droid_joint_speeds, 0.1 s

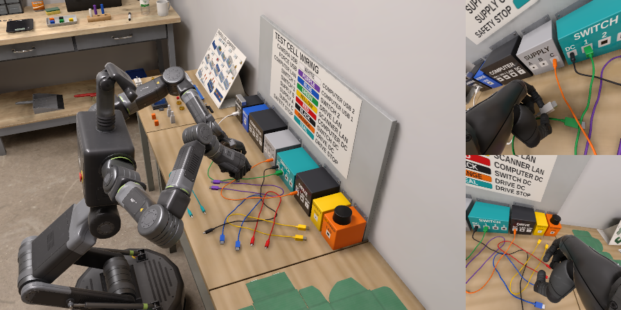R joints 152 76 -106 127 -94 91 -98, 419 -318 241, 13 22 -97, 87 -50 0, 8, tips 18 30 107, 18 64 108, 7 43 74, -10 41 66, -22 39 60. L joints 115 8 -109 96 67 -80 116, 538 -27 45, 4 -9 -99, -92 -38 0, 4, tips 18 -34 107, 18 -60 109, 6 -45 63, -10 -42 56, -22 -42 51. Torso joints 187. Base. Camera -3 -1412 1183, 29 75 -59, 93 -36 0

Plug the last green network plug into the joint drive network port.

[0.00, 0.00, 0.00, 0.00, 0.00, 0.00, 0.00, 0.91, 0.000, 0.000, 0.000, 0.000, 0.000, 0.000, 0.000, 0.000, 0.000, 0.000, 0.000, 0.000, 0.000, 0.000, 0.000, 0.03, 0.13, 0.01, 0.32, -0.06, 0.00, 0.03, 1.00, 0.000, 0.000, 0.000, 0.000, 0.000, 0.000, 0.000, 0.000, 0.000, 0.000, 0.000, 0.000, 0.000, 0.000, 0.000, 0.000, 0.000, 0.000, 0.00]
